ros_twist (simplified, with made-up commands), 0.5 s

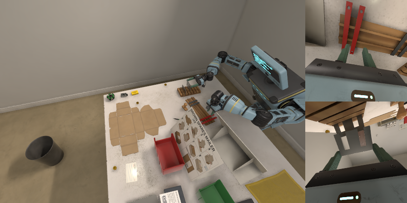R 691 -292 123, 97 9 -20, -7 99 8, 96. L 612 51 75, 0 -1 -100, 27 -96 1, 40. Base. Camera 1188 733 1107, -7 -65 -75, -99 15 -3

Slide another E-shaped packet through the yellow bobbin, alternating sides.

right_twist: {linear: {x: -0.172, y: 0.072, z: 0.028}, angular: {x: 0.92, y: 0.82, z: -0.59}}
right_gripper: {position: 0.082}
left_twist: {linear: {x: 0.000, y: 0.000, z: 0.000}, angular: {x: 0.00, y: 0.00, z: 0.00}}
left_gripper: {position: 0.040}
cmd_vel: {linear: {x: 0.000, y: 0.000}, angular: {z: 0.000}}
